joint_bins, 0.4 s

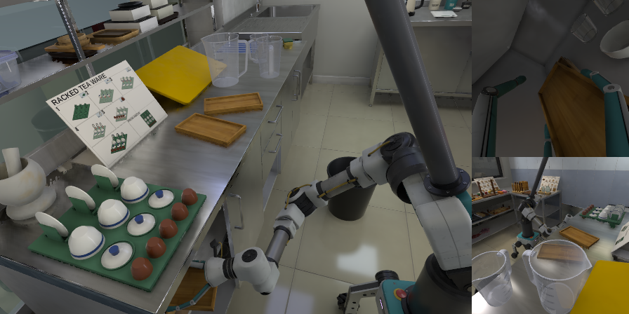R joints 77 9 -76 89 -20 -73 -101, 873 113 638, 94 6 -34, -34 -2 -94, 144, tips 0 -67 204, 76 36 202, -76 36 201. Torso joints 47. Base. Camera 513 567 1475, 18 -79 -59, -98 -16 -9

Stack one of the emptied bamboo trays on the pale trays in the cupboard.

153 88 131 24 132 162 151 188 128 128 128 128 128 128 128 128 128 128 128 128 128
